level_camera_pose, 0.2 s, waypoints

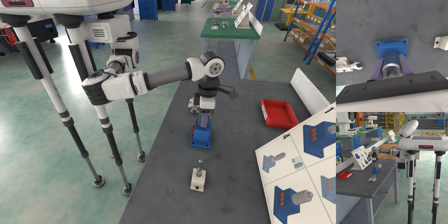R 127 424 493, 0 100 0, -13 0 -99, 39. Base. Camera 520, -2 61 79, 100 3 0
R532606373500600500487500401039 B500500500

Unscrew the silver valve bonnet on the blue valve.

R532606374500600500487500401049
